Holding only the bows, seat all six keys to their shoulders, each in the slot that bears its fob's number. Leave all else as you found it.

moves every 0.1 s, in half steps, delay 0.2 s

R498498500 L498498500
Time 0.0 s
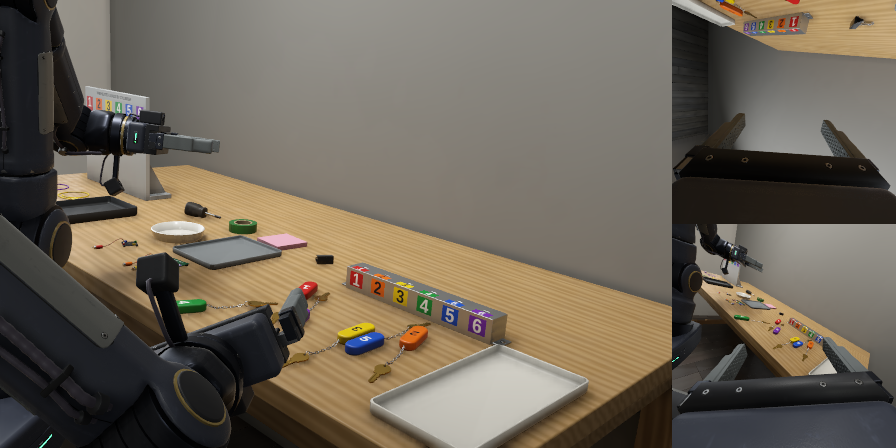C514 R487564408510507599590457494110e423507346 L460543539600507504495513599110e405487478

hold
L502500500500504500500
L508502497500510502500
L514502496500516502500
L519504493499524504500e485500538
L525506490499530504500e482500547
L530508486501534506500e488502556
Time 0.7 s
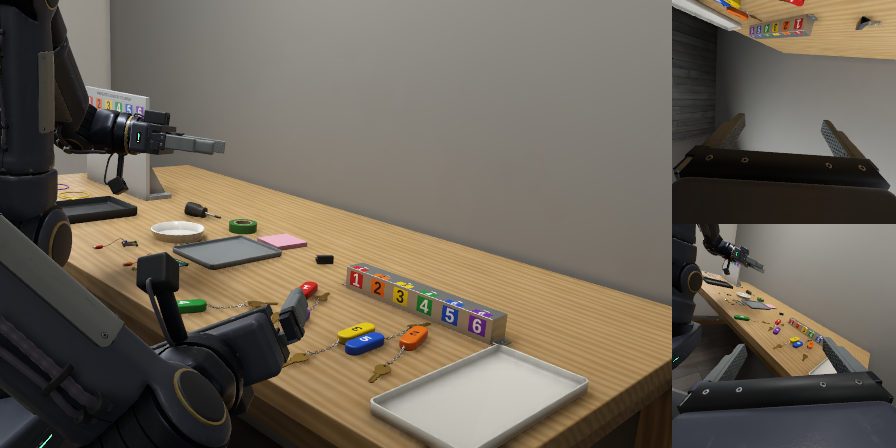C514 R487564407510507599590457494110e423507346 L463543538599509494505513599110e404486484

L536512483503540506500e495504563
L544516480503546508500e502510572
L549520475505550507500e511516577
L550524469507552507500e521518576
L557530462509556509500
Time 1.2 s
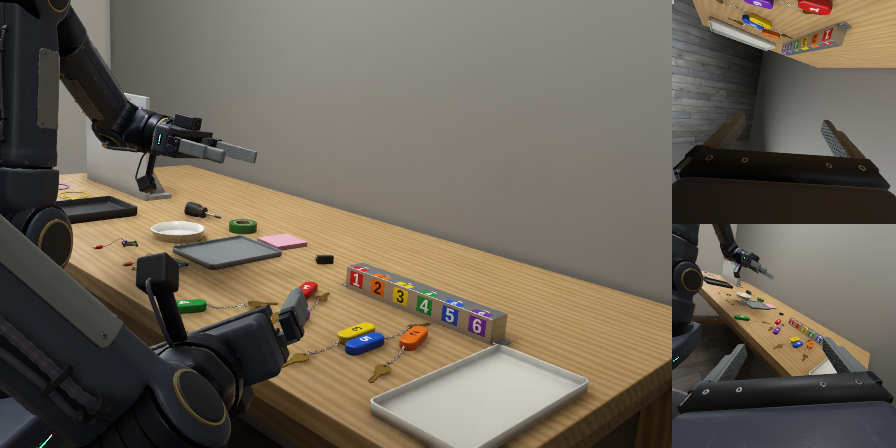C514 R487564408510507599590457494110e423507346 L473547533589516458540513591110e403489502

L558532455511556508500
L563536447515560508500e562534566
L565540442517560506500e576536552
L567542434519558505500e584540539
L567544428521556503500e588540524
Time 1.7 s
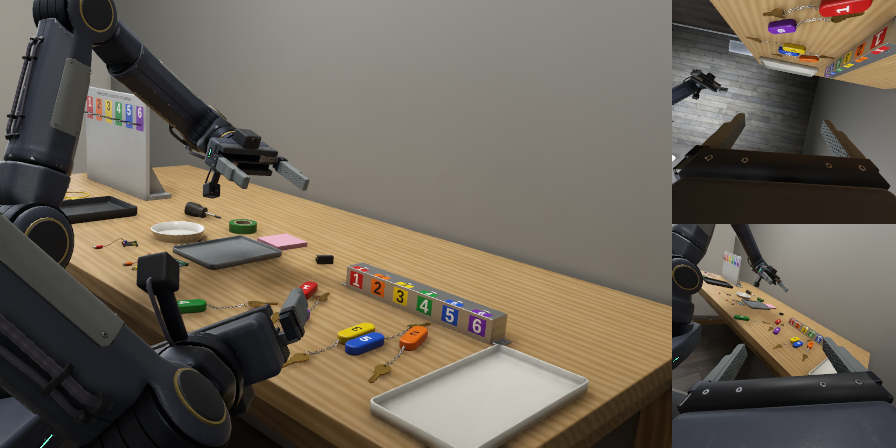C514 R487564408510507599590457494110e423507346 L490556521552529420582510557110e418497522

L567544418524556501500e596542509
L564544412524554499500e596542492
L560540411524550497500e592540477
L556536407525546494500e586538464
L549534406525542492500e578534455
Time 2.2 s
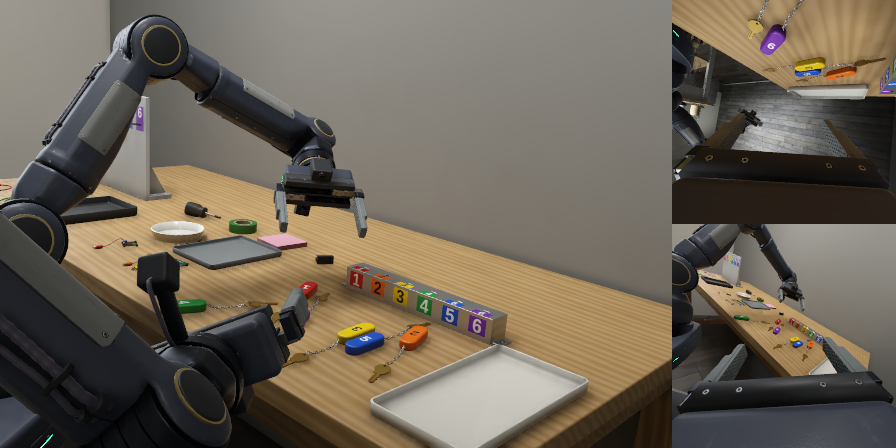C514 R487564408510507599590457494110e423507346 L509569500504547412600505508110e444509523

L542530409521536493500
L536526414521532493500
L531522419519530491500
L522518428515526492500
L516514439513520492500
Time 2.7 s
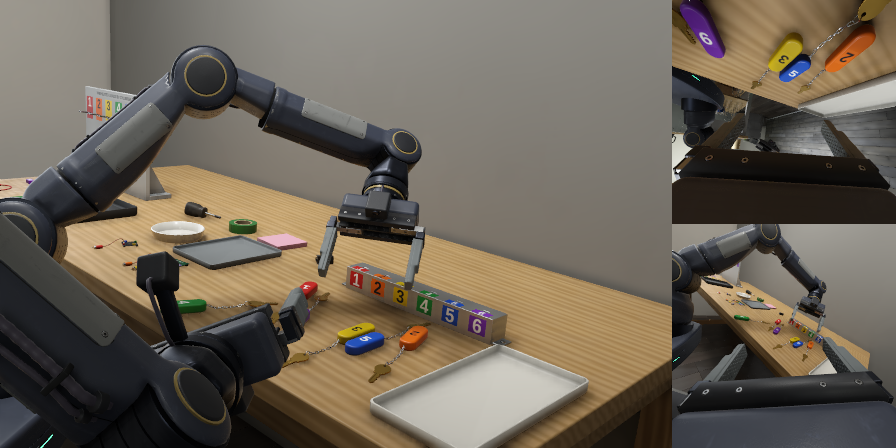C514 R487564408510507599590457494110e423506346 L523578475477566428596501471110e462518509

L511510452511514494500
L507506467507510495500
L503504481
hold
L498498498500500500500
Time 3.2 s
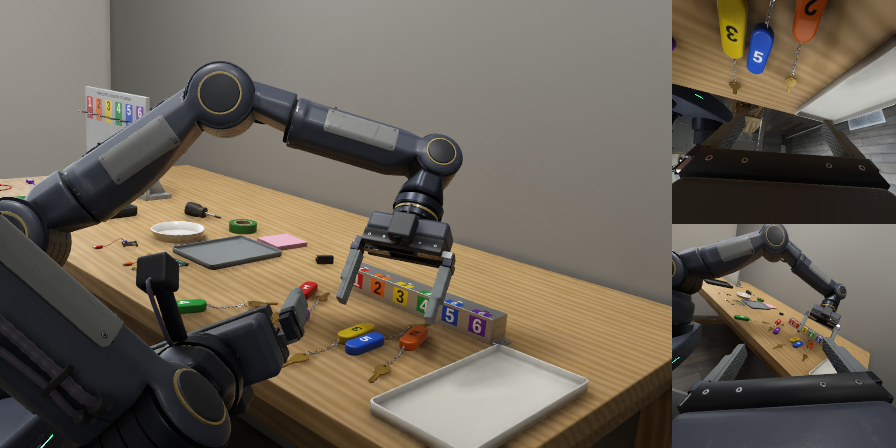C514 R487564408510507599590457494110e423506346 L527581461470574440590500456110e467521500

hold
L498498500
hold
hold
hold
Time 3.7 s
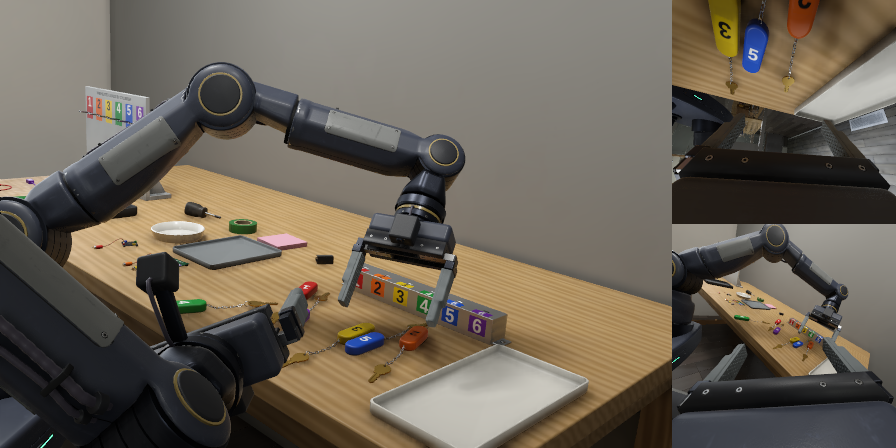C514 R487564408510507599590457494110e423506346 L527581461470574440590500456110e467521500

L496498501
hold
hold
hold
L498500500500500500460
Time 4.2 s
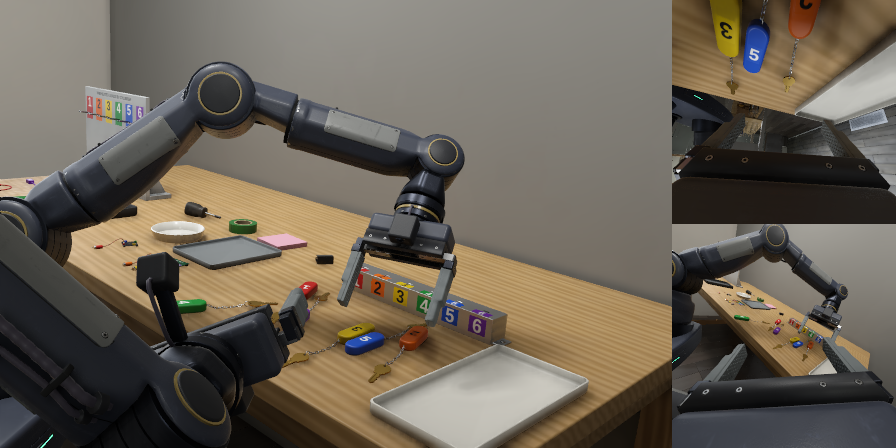C514 R487564408510507599590457494110e423506346 L527581461470574440590500456110e467520500

L498502500500500500460
L498508500500502500460
L500512498
L500512498500500500460
L498512498500500498460
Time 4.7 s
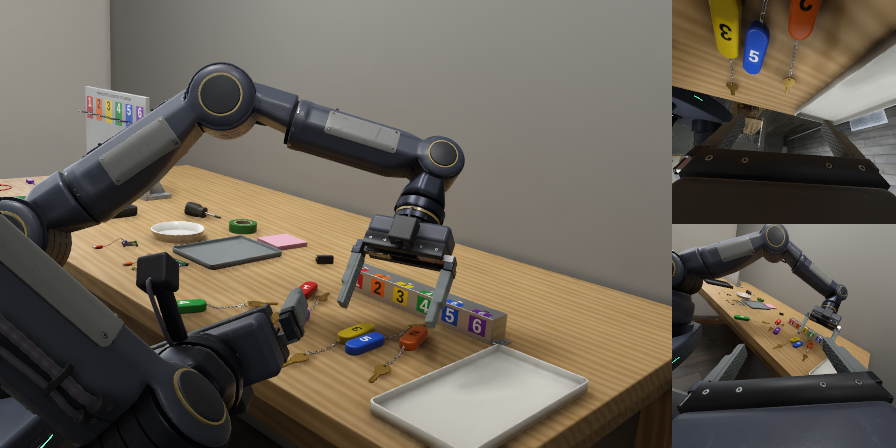C514 R487564408510507599590457494110e423506346 L527583461470574440589500455099e468521500

L498514500500502498460
L500514500500502500467
L500514498
L500514498
L500516498
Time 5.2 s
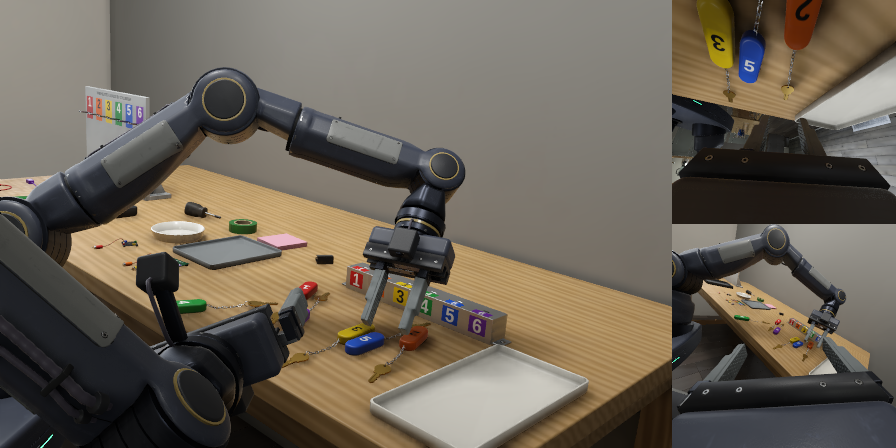C514 R487564408510507599590457494110e423506346 L527587461469574440589500454030e469523500

L498516498500502500500
L498518500
L500522500
L498522500
L498520500
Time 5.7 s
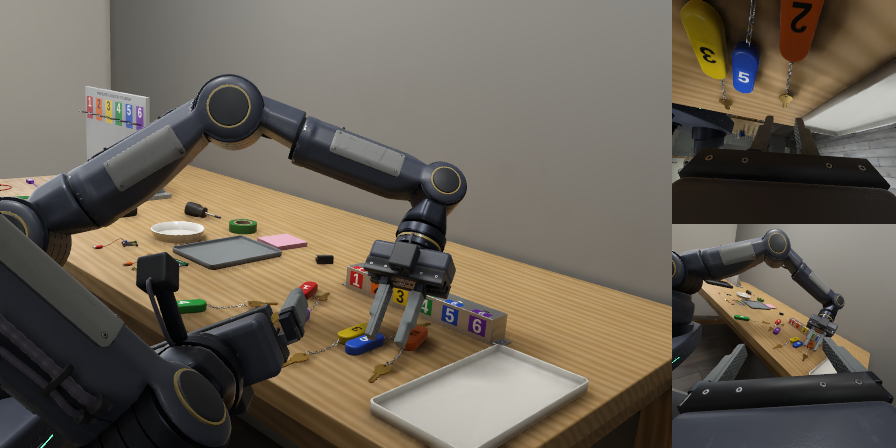C514 R487564408510507599590457494110e423506346 L527592461469574441589500454030e471525500

L498514500
L498508500
L498502500
hold
L498498500500500500470
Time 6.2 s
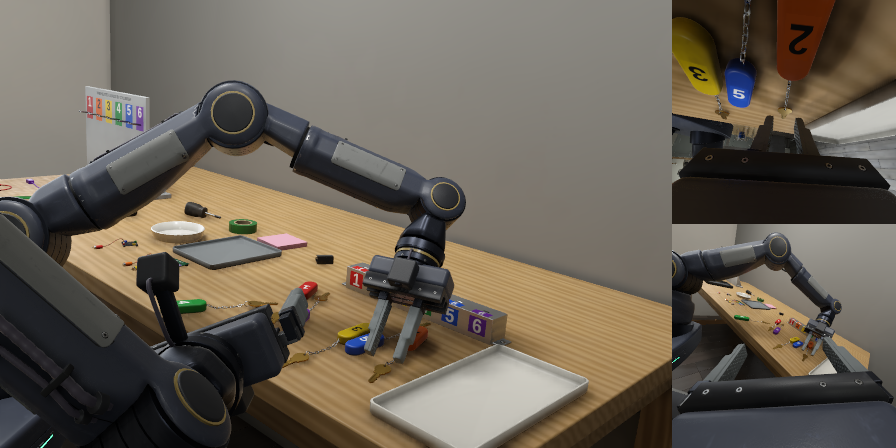C514 R487564408510507599590457494110e423506346 L527596460469574441589500454030e472526500

hold
hold
hold
hold
hold
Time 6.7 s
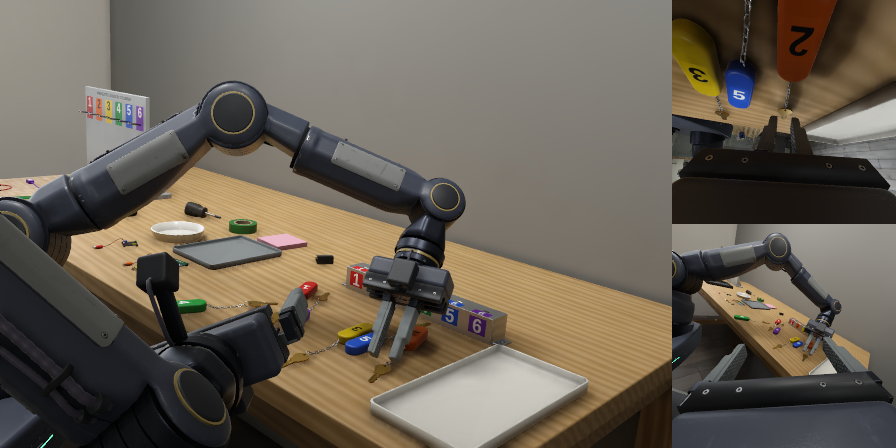C514 R487564408510507599590457494110e423506346 L527596461469574441589500454004e472527500

hold
hold
L498498500500500500530
hold
hold
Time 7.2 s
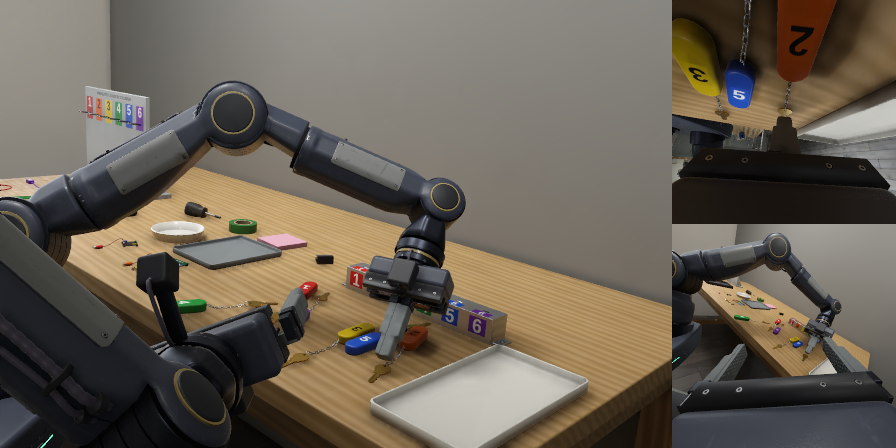C514 R487564408510507599590457494110e423506346 L527596461469574441589500454000e472526500

hold
hold
hold
hold
hold
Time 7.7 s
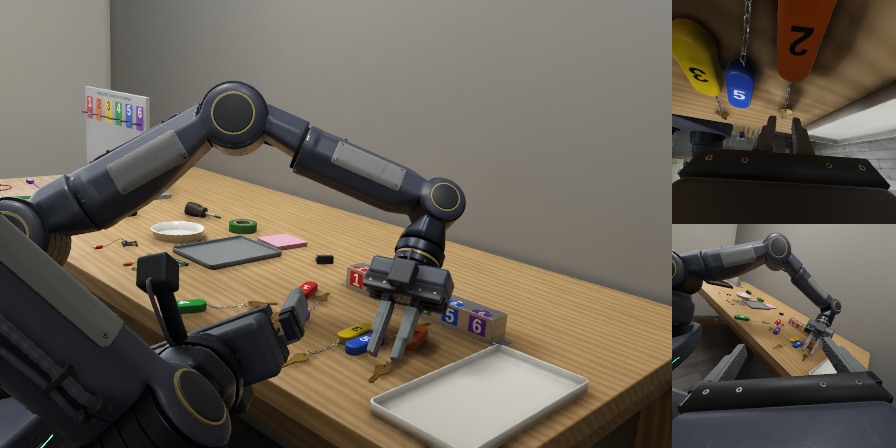C514 R487564408510507599590457494110e423506346 L527596461469574441589500454030e472527500

L498500498
L498502498
L498506498
L498508498
L496510499500502500500
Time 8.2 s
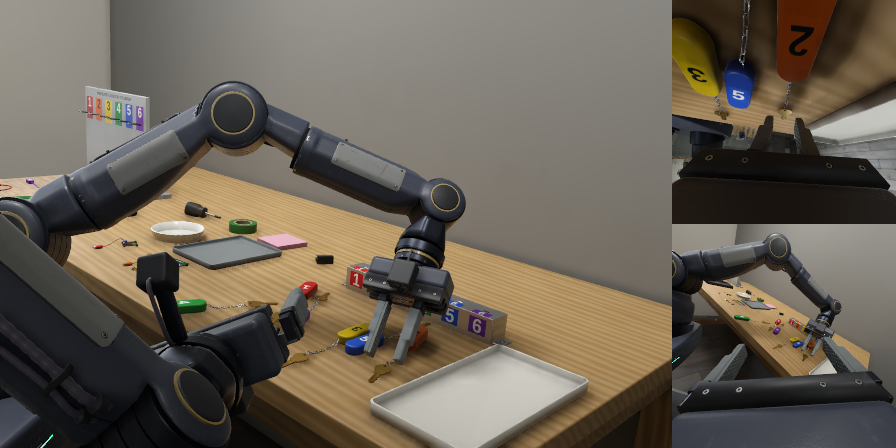C514 R487564408510507599590457494110e423506346 L527597460469574441589500454030e472527500

L496510499
L498508498
L498506500
hold
hold
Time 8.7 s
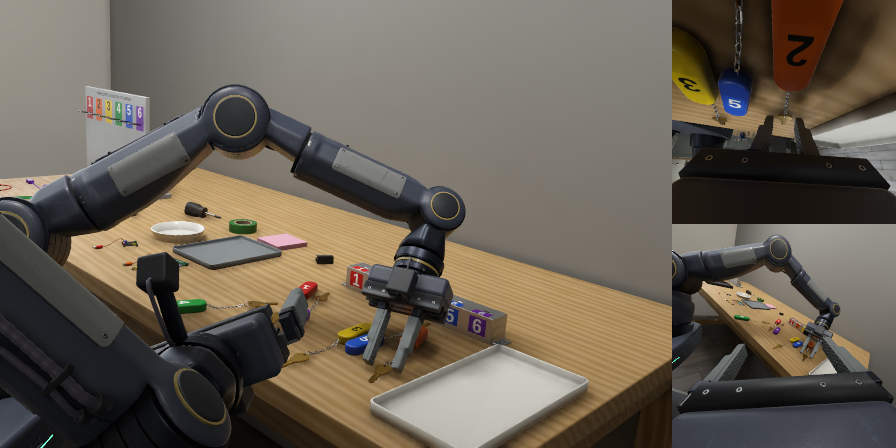C514 R487564408510507599590457494110e423506346 L527600460468574441588500453030e473528500

L498500500500500498470
hold
hold
hold
hold
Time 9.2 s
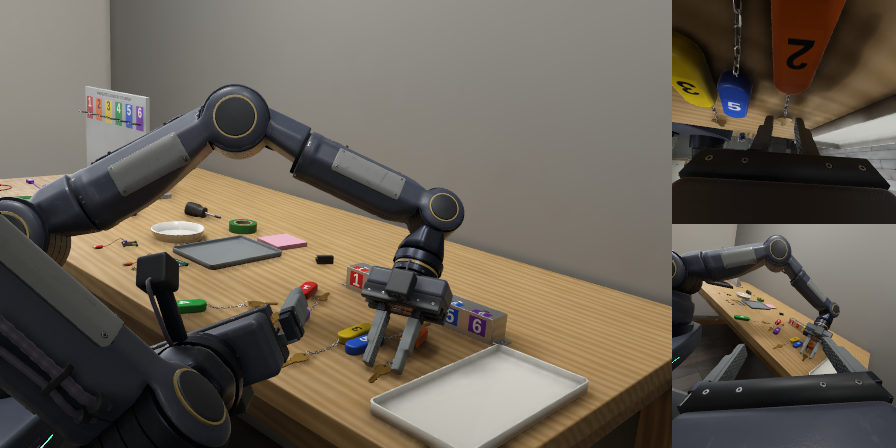C514 R487564408510507599590457494110e423506346 L527600460468574441588500453024e472528500

hold
hold
hold
L500494502
L503486508502500500500
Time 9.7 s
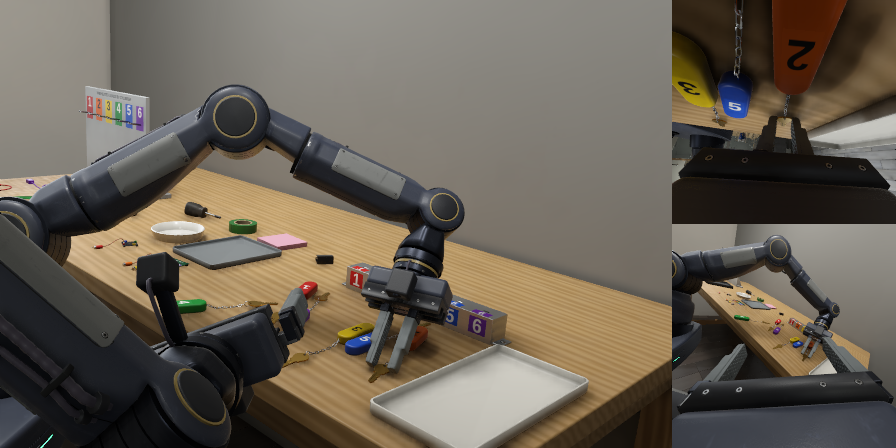C514 R487564408510507599590457494110e423507346 L527600460468574441588500453020e472528500

L506472517504500497500
L512460527507502493500
L520446542514502486500
L526434553520504481500
L531426562527504476500
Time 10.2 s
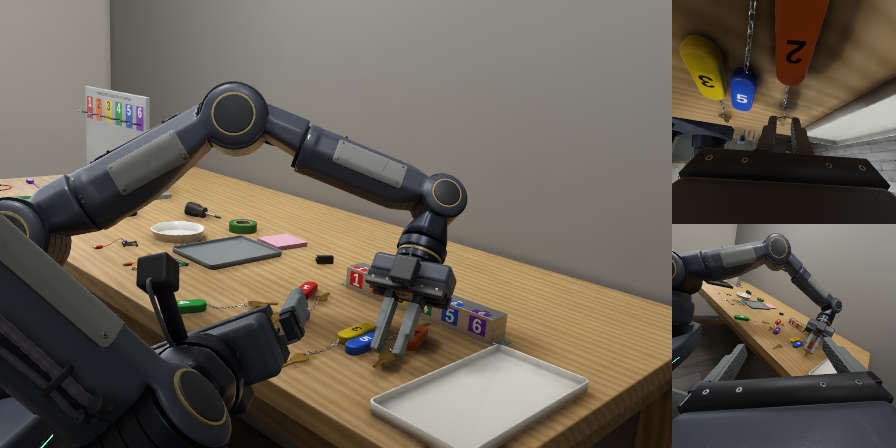C514 R487564408510507599590457494110e423506346 L529593465471578444588499452020e470525500

L534424568532506471500
L532420570534508469500
L526422571536508469500
L515426575538506468500
L501436579538506468500
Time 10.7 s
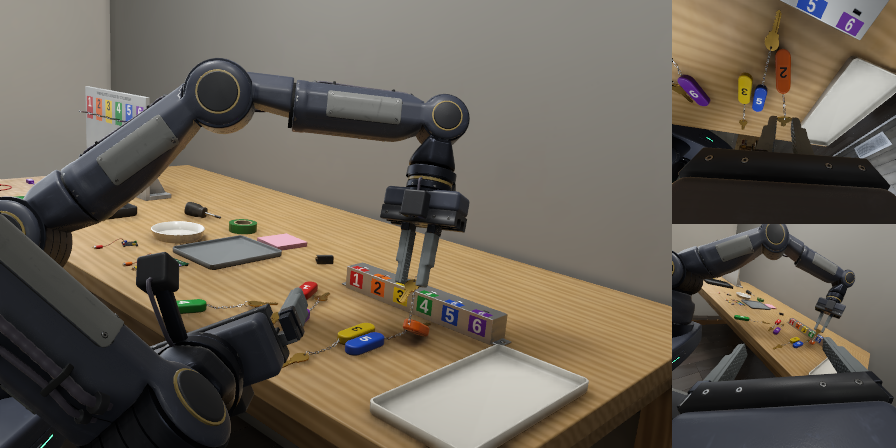C514 R487564408510507599590457494110e423506346 L538573483491595470584491446020e464516497

L484448589538508470500
L469460597540508470500
L462470600540508470500
L462476602540508472500
L480484602541508474500
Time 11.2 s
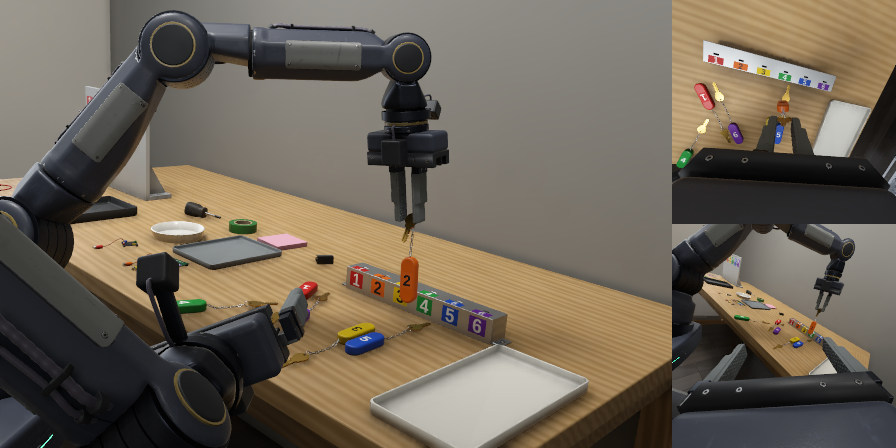C514 R487564408510507599590457494110e423507346 L535559507519598506576489436020e443499500

L504488598541506474500
L531498589539506476500
L550508580535504479500
L560524570528504482500
L559538558520502485500
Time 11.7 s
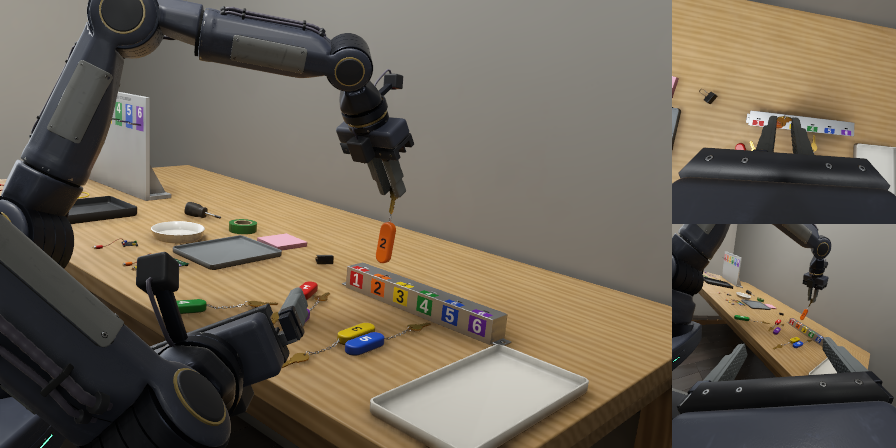C514 R487564408510507599590457494110e423507346 L536556534542582538570498429020e436496502

L545550544513500492500
L528556528505500495500
L507554505502500498500
L484544486
L463532465
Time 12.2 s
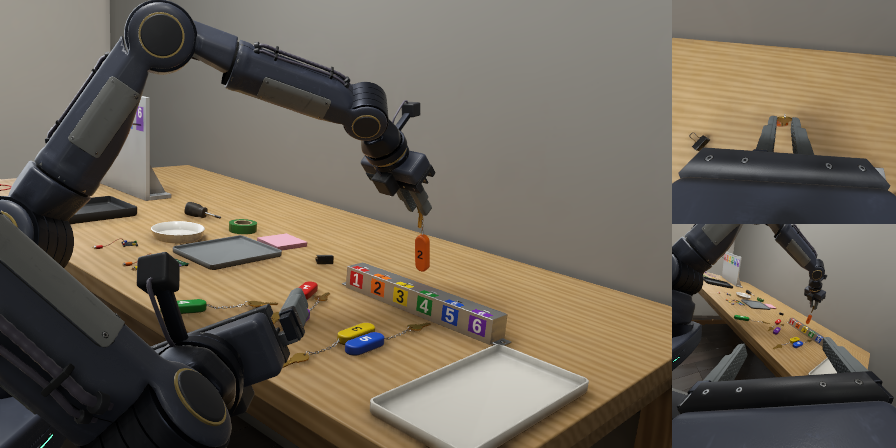C514 R487564408510507599590457494110e423507346 L548569546549573548569501427020e447501501

L449524453
L449518451
L453516456
L463516469
L475514481
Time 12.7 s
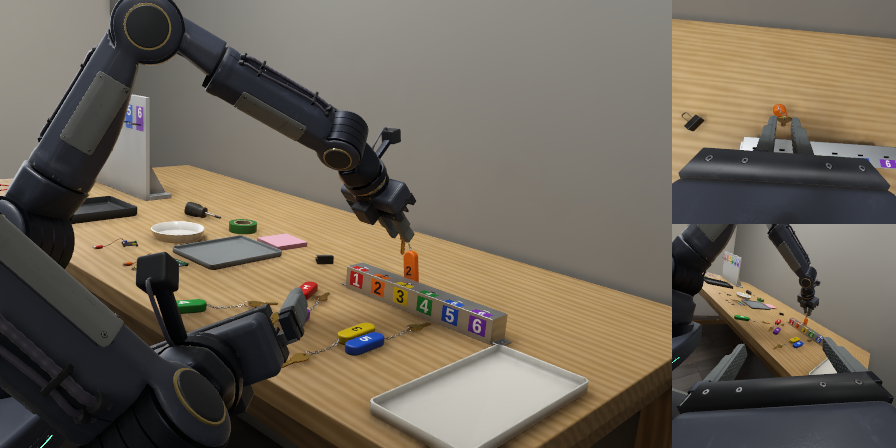C514 R487564408510507599590457494110e423507346 L538577536550572548569501427020e440496495

L488512490
L495510497
L498506498
L498502500
L498500500
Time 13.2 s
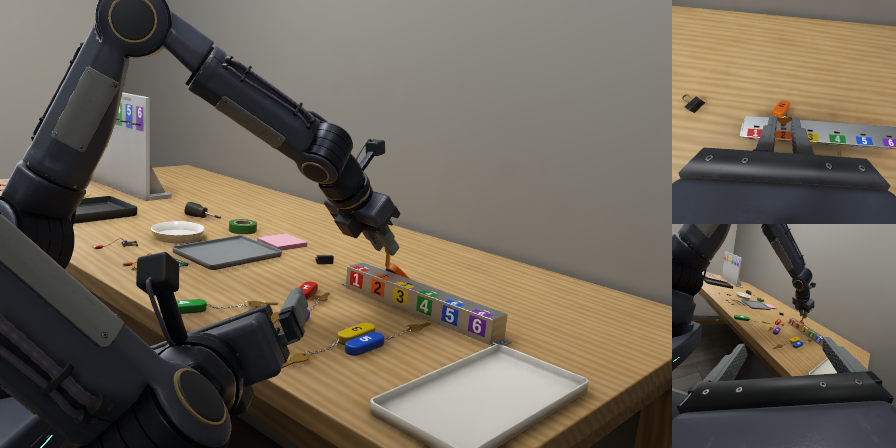C514 R487564408510507599590457494110e423507346 L533580532549573548569502427020e439496493

hold
hold
L498500498
L497504496
L497508496500502498500
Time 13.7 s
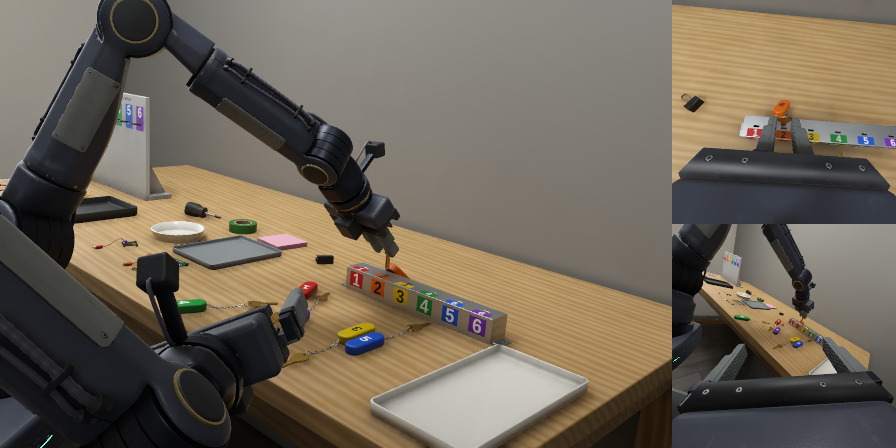C514 R487564408510507599590457494110e423507346 L533581532549573548569502428020e439496493

L498508498
L498508500500500500500
L498508500
L498508500
L498508500
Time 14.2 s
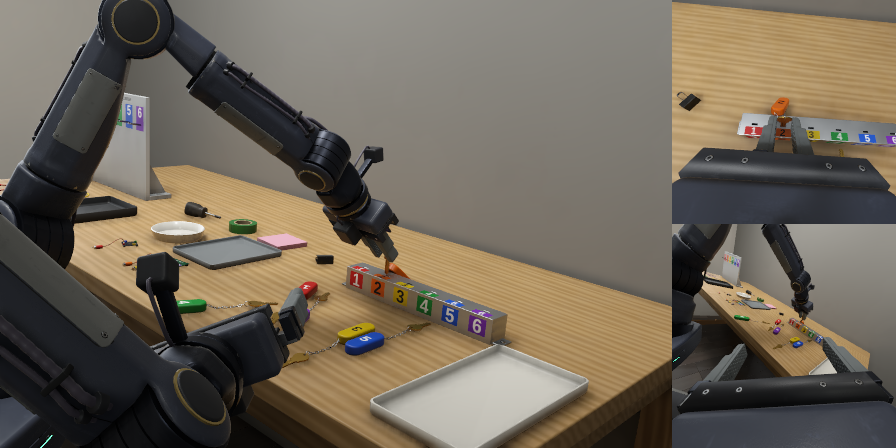C514 R487564408510507599590457494110e423507346 L533583531550572548568501427020e440496492

L498508500
L498510500
L498510498
L498510498
L498510500
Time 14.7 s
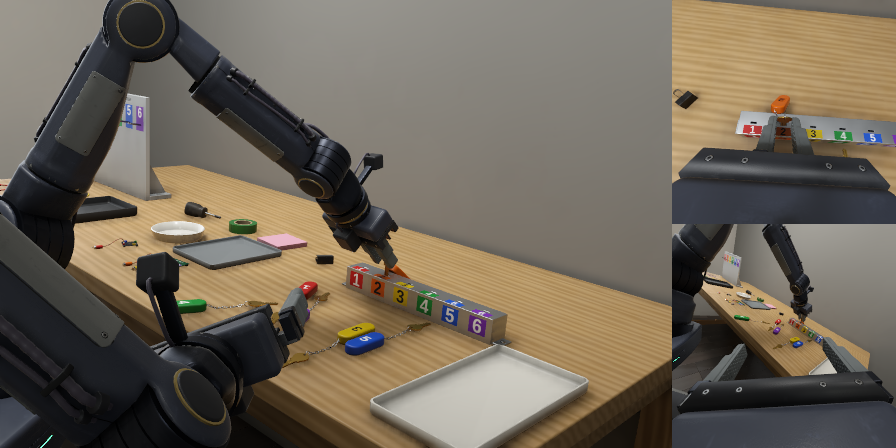C514 R487564408510507599590457494110e423507346 L533586531550572548568501427020e442497491

L498510500
L498508500
L498508500
L498508500
L498508500
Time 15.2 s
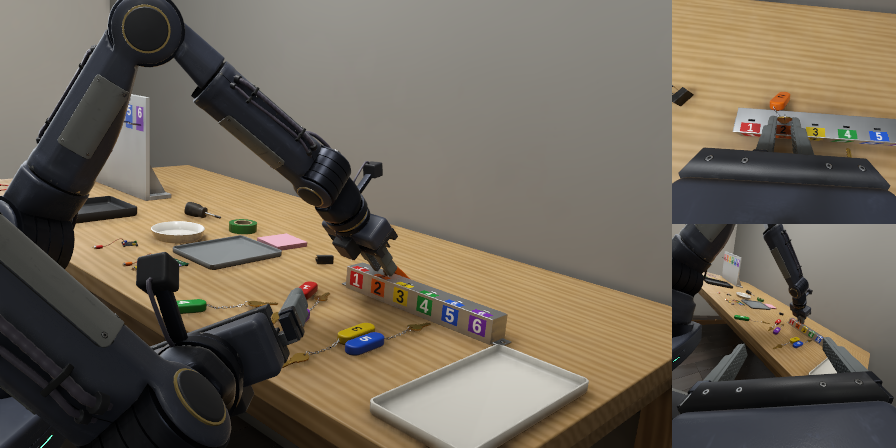C514 R487564408510507599590457494110e423507346 L533589531550572548568501427020e444498489

L498510500
L498500500500500500500
hold
hold
hold
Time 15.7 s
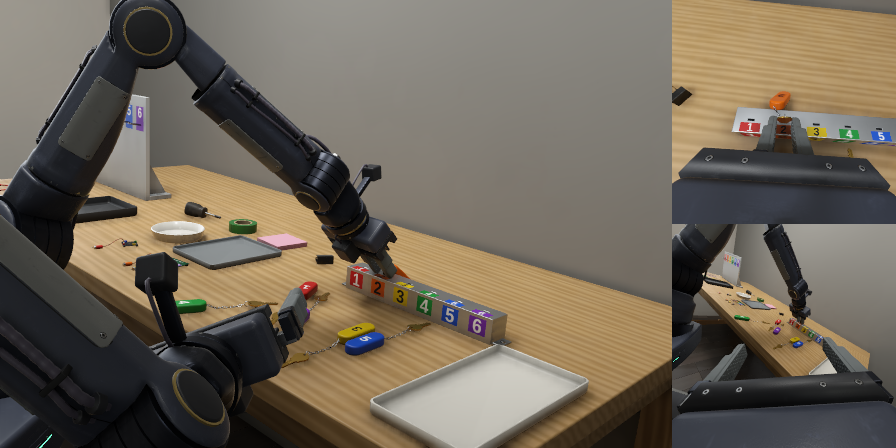C514 R487564407510507599590457494110e423507346 L533590531550572548568501427020e444498489

hold
hold
L498500500498500502510
hold
hold
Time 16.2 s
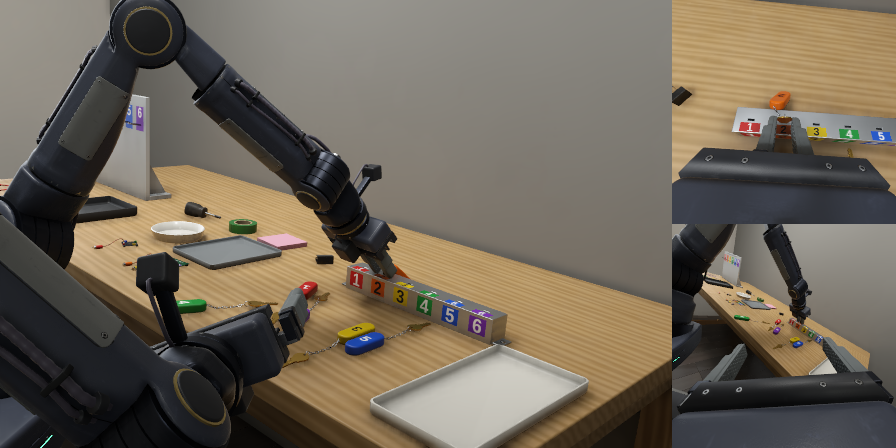C514 R487564408510507599590457494110e423507346 L533590531550572548568501427020e444498489

hold
L498498498
hold
hold
hold
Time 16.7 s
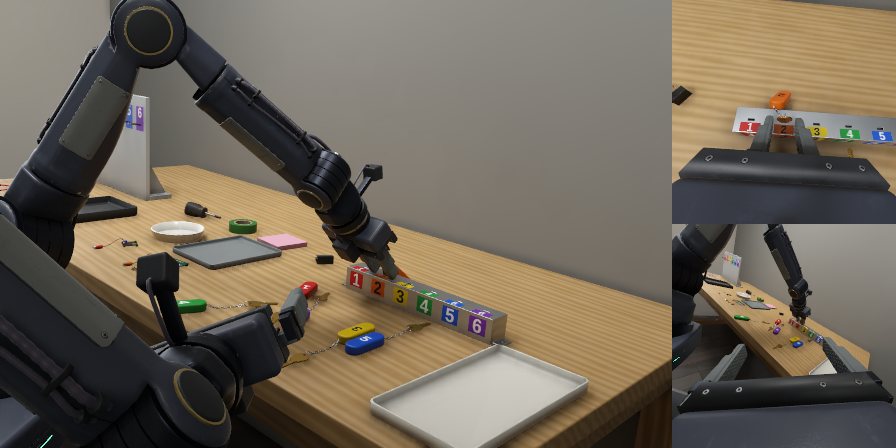C514 R487564408510507599590457494110e423507346 L533590531549573548568501427030e444498489

L496490499
L493482495
L487472492502504502500
L480464491507510505500
L474464488512520510500
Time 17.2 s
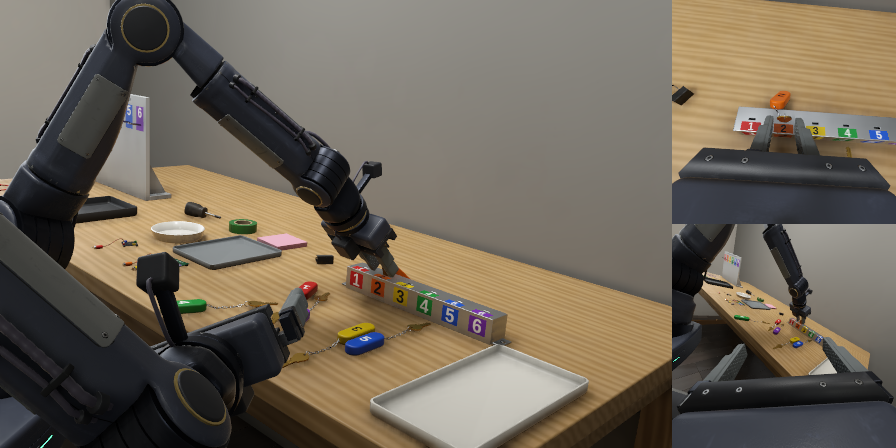C514 R487564408510507599590457494110e423507346 L532587530550573548568502427030e441496491

L468470488519532518500
L464480491526544525500
L460490491531552530500
L460494491533554530500
L460494491533556532500
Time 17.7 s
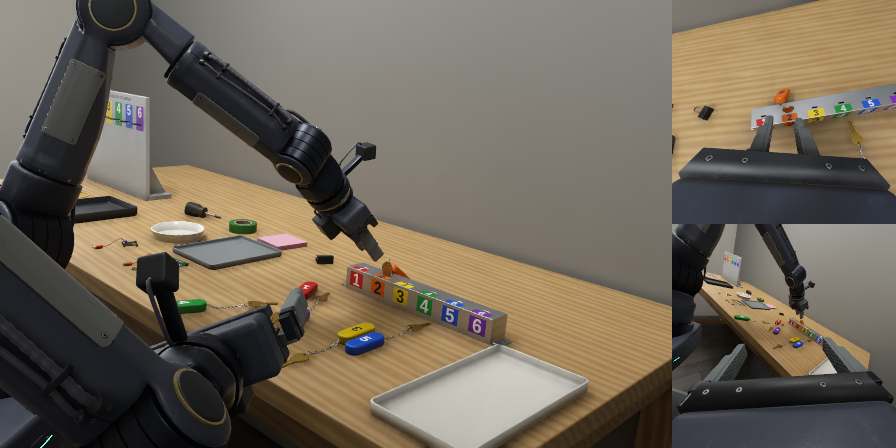C514 R487564408510507599590457494110e423507346 L524580527551573545542524413030e429492498

L461494493533556530500
L461492493534558529500
L462492491534556527500
L462494491534556527500
L462494491534558527500
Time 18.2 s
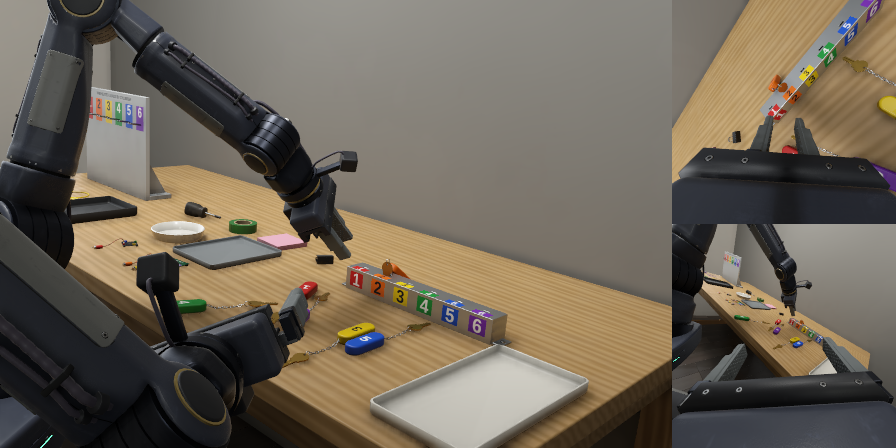C514 R487564408510507599590457494110e423507346 L514578525554574540482557420030e416491506

L463494493534558525500
L462498491536558525500
L464502491536558525500
L464504489536560525500
L466508489535558521500
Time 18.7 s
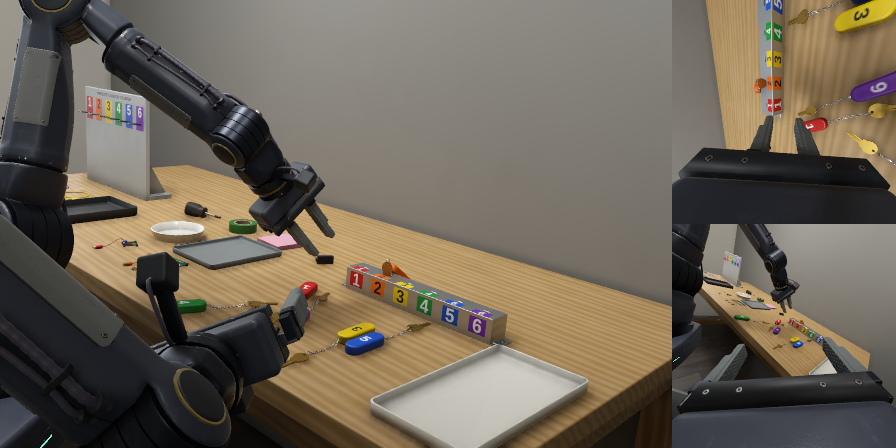C514 R487564408510507599590457494110e423507346 L504577523555576535433565466030e405492513

L466510489537558521500
L464510487537558521500
L464510487537558521500
L464510487537558519500
L464510487537560519500
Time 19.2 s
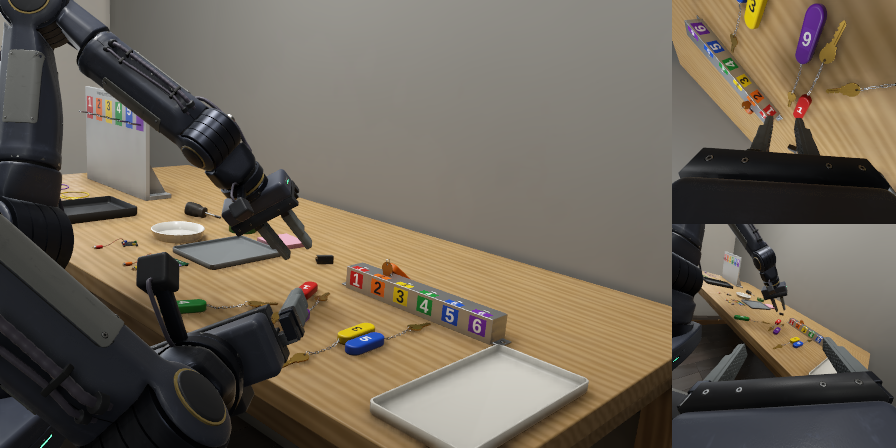C514 R487564408510507599590457494110e423507346 L495580519557576530418549530030e395494518

L466510487537558519500
L466512485537556517500
L466514485534556515500e471516522
L470522490528546512500e484512516
L479528493521534509500
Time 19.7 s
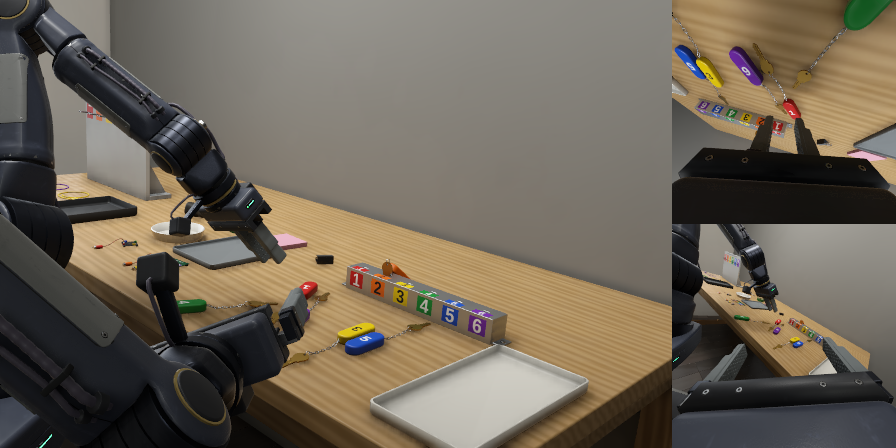C514 R487564408510507599590457494110e423507346 L485583515559577525445516582030e386498523

L487534494515520506500
L492534497507508503500
L496526499
L496516499
hold
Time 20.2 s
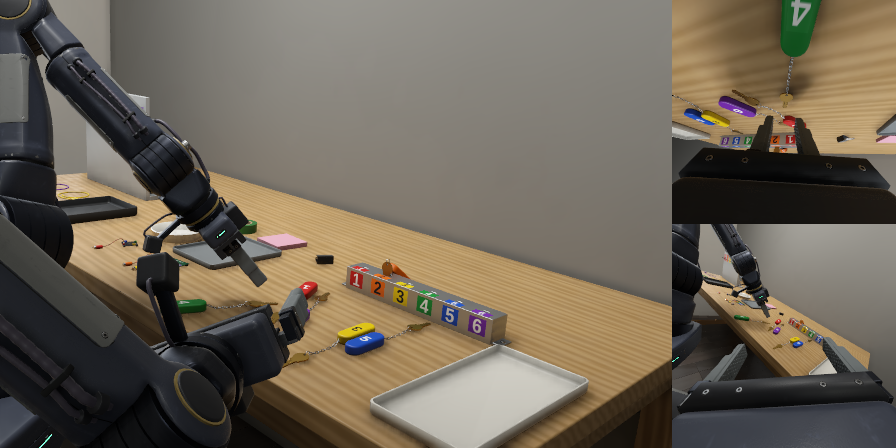C514 R487564408510507599590457494110e423507346 L481592514559577522465500594030e391496521

L498500500
hold
hold
L500504500
L500508502
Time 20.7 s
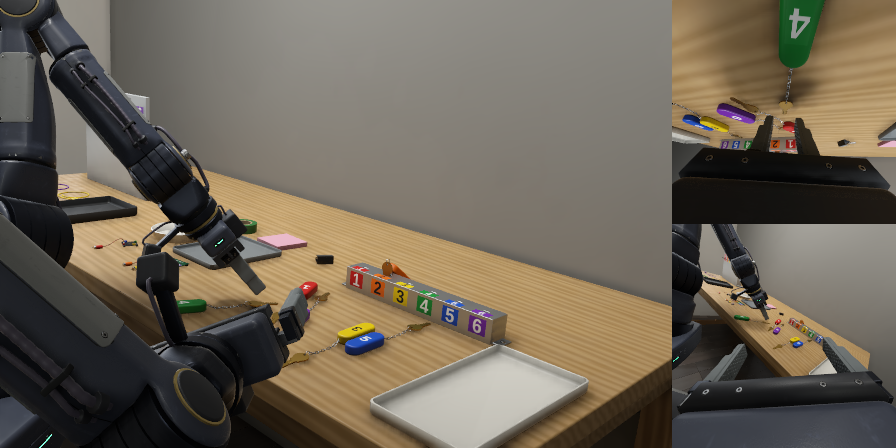C514 R487564408510507599590457494110e423507346 L481593514559577522465500594030e392495520

L500514502
L500520502
L500520502500498500500
L498516500
L498510498
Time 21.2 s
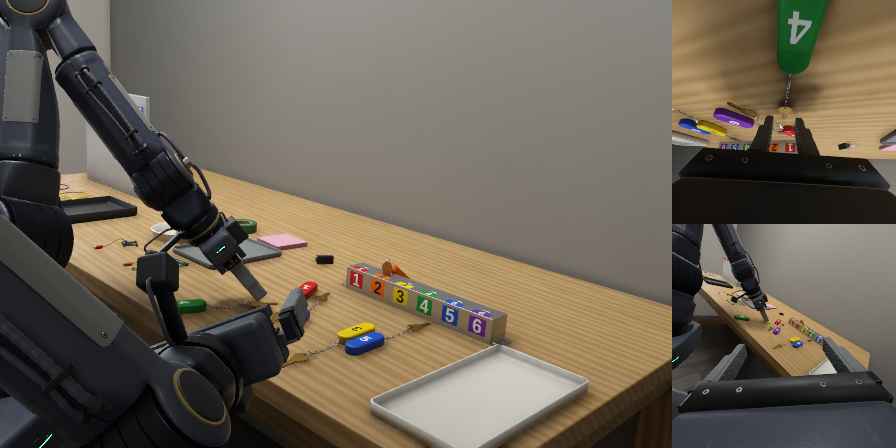C514 R487564408510507599590457494110e423507346 L482597514559577522464500593030e399493516

L498506498
L498502500
hold
L498500500
L498500500500500500470
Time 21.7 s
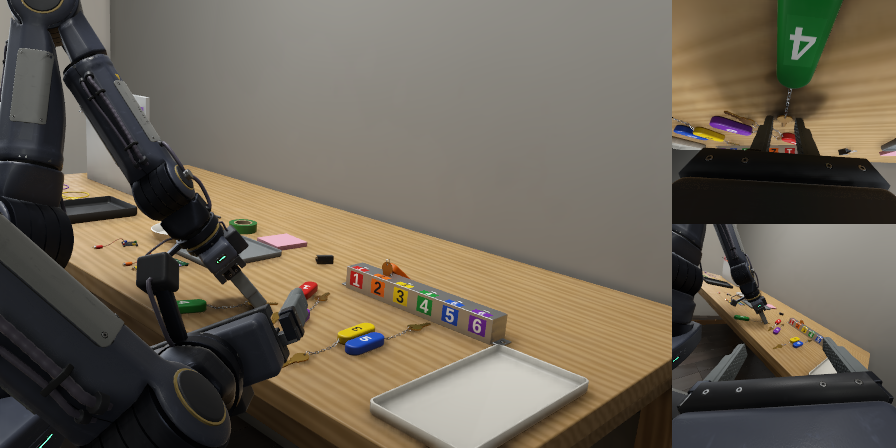C514 R487564408510507599590457494110e423507346 L482600514559577523464500593030e401492515

hold
hold
hold
hold
hold
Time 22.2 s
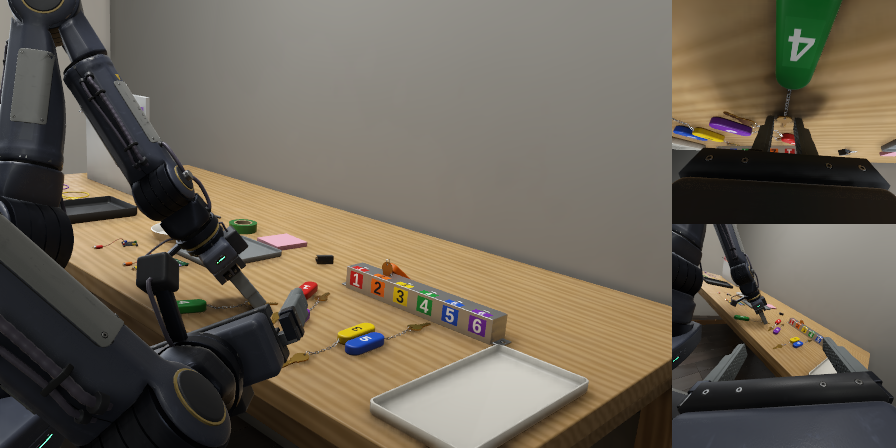C514 R487564408510507599590457494110e423507346 L482600514559578523464500593021e401492515

hold
hold
L496492499
L492482497500498498500
L483470494495494497500
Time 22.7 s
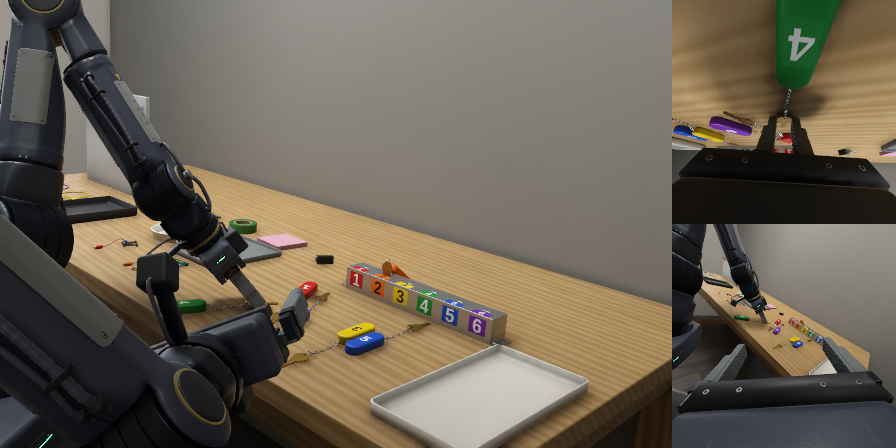C514 R487564408510507599590457494110e423507346 L482600514559578523464500593020e400493515

L470460490491486495500
L455446484485476492500
L443434480479466491500
L434424479470456488500
L432418477466448485500
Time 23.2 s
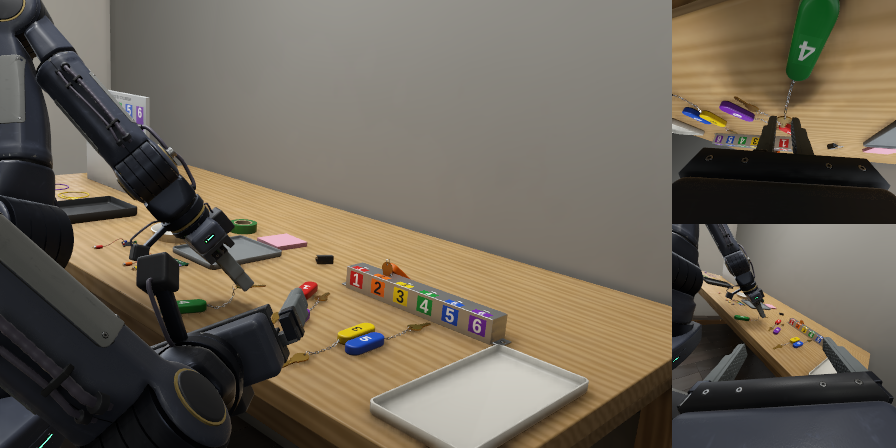C514 R487564408510507599590457494110e423507346 L474589511560576524451510587020e377503528

L438420478465446483500
L451420481463444483500
L478428485463442481500
L509440491463440479500
L548460497463440479500
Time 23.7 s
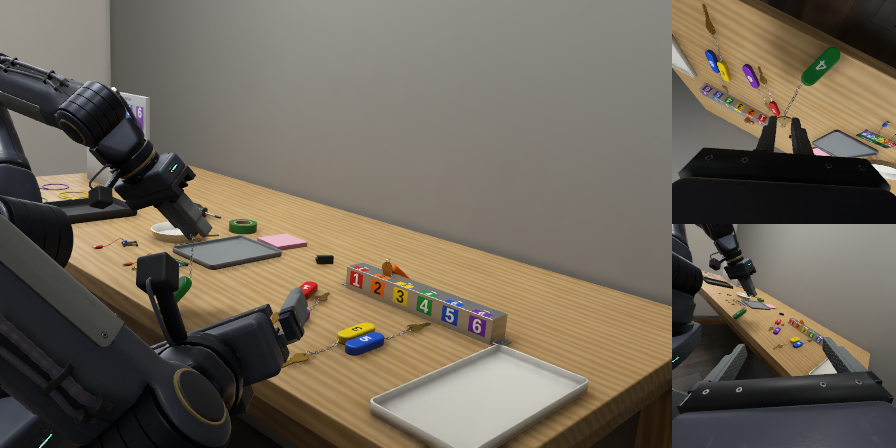C514 R487564408510507599590457494110e424507346 L458567505559576529422543545020e360516532

L579474501462442477500
L598484506464444477500
L610488509464442475500
L614492508464442473500
L614492506464444471500
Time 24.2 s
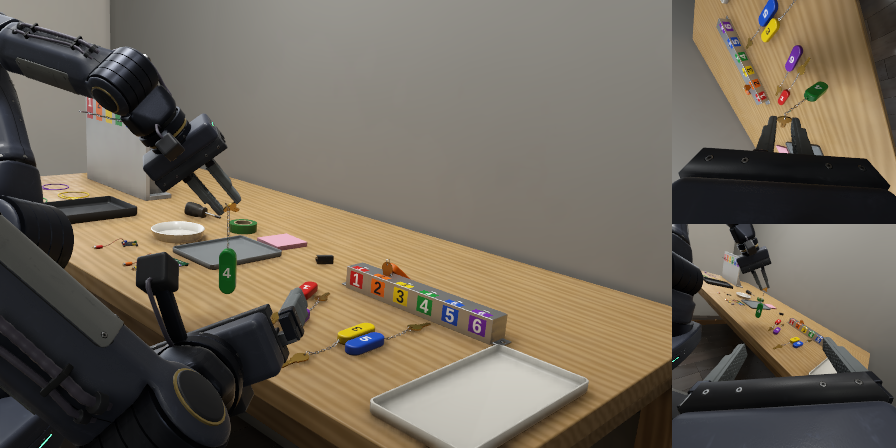C514 R487564408510507599590457494110e423507346 L477559506556575535426564481020e379498519

L614492506466444471500
L616492508466442471500
L618492505465442469500
L616490506465446469500
L616490506465446467500
